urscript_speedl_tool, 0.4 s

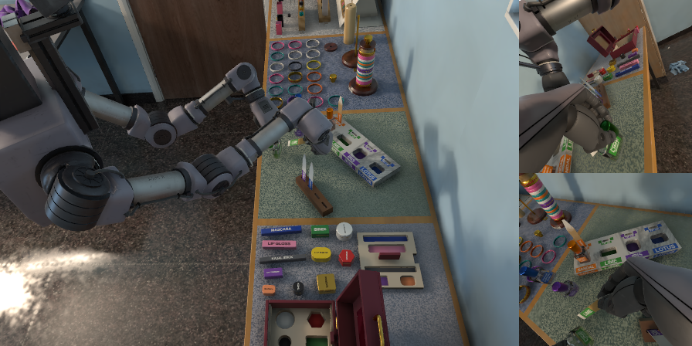R 51 979 945, -53 67 52, 82 55 14, 0, tips 15 42 124, 21 53 125, 5 53 125, -12 42 56, -28 39 52. L -78 989 966, 7 99 -12, -52 14 84, 13, tips 15 -32 124, 22 -60 125, 5 -61 125, -11 -54 120, -30 -56 110. Base. Camera 1083, -8 77 64, 99 11 0

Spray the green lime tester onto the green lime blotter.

speedl(in_tool([0.019, -0.022, -0.028, 0.00, 0.00, 0.00]), a=5) # right
rq_move(254) # right
set_thumb([0.000, 0.000, 0.000]) # right
set_index([0.000, 0.000, 0.000]) # right
set_middle([0.000, 0.000, 0.000]) # right
set_ring([0.000, 0.000, 0.000]) # right
set_little([0.000, 0.000, 0.000]) # right
speedl(in_tool([0.013, 0.038, -0.038, -0.01, -0.02, -0.01]), a=5) # left
rq_move(255) # left
set_thumb([0.000, 0.000, 0.000]) # left
set_index([0.000, 0.000, 0.000]) # left
set_middle([0.000, 0.000, 0.000]) # left
set_ring([0.000, 0.000, 0.000]) # left
set_little([0.000, 0.000, 0.000]) # left
set_base([0.000, 0.000, 0.000])
